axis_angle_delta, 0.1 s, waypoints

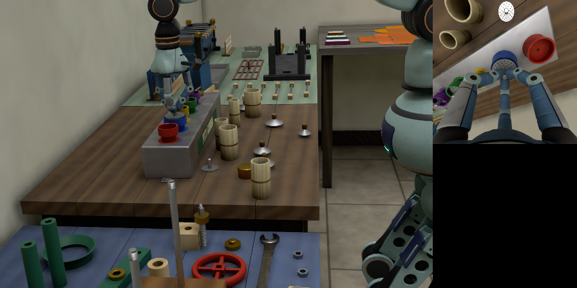R 605 110 948, 0 0 -100, 86 50 0, 4, tips 0 -10 146, 8 5 146, -9 5 146. Base. Camera 252 1434 1352, 17 -92 -35, -98 -16 -6

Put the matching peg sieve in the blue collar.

position: 0.0 0.0 -0.9; rotation: -0.76 -0.33 0.55 0.2; gripper: 0.0; thumb: 0.0 1.3 -0.7; index: -1.7 -1.0 -1.1; middle: 1.8 -1.0 -1.2
base: 0.0 0.0 0.0
